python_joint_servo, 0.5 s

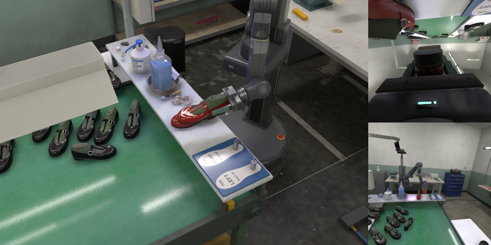R joints -26 55 103 -111 70 -24, 644 92 140, 78 -60 -20, 60 80 -6, 60. Torso joints 497. Base. Camera 1737 716 1243, -59 -42 -69, -57 82 -1
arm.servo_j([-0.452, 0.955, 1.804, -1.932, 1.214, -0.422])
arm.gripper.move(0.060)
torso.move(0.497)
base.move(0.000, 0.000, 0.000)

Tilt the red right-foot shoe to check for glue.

arm.servo_j([-0.523, 1.164, 1.654, -1.951, 1.238, -0.304])
arm.gripper.move(0.050)
